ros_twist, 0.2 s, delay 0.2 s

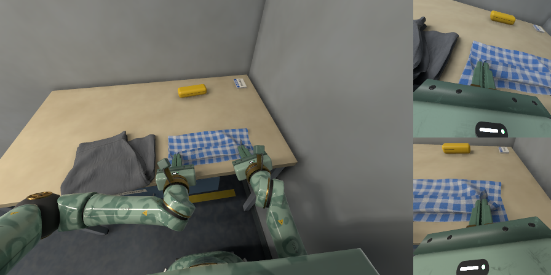R 471 -169 835, 92 5 -39, 15 -96 23, 2. L 455 67 838, 92 5 -38, 6 -100 -1, 2. Base. Head -6 52. Camera 161 -8 1318, 62 -6 -78, -10 -100 0

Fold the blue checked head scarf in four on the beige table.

right_twist: {linear: {x: -0.001, y: 0.001, z: -0.002}, angular: {x: -0.01, y: -0.01, z: 0.00}}
right_gripper: {position: 0.000}
left_twist: {linear: {x: -0.001, y: -0.001, z: -0.002}, angular: {x: 0.00, y: -0.01, z: 0.00}}
left_gripper: {position: 0.000}
cmd_vel: {linear: {x: 0.000, y: 0.000}, angular: {z: 0.00}}
head: {pan: 0.00, tilt: 0.00}
